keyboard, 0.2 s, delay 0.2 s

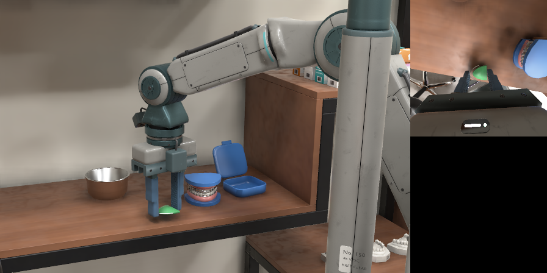R -67 428 1072, 0 100 -1, 77 0 63, 41. Camera 455, 0 27 96, 100 -1 0

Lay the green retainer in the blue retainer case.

> d30 r17 w25 e2 x10
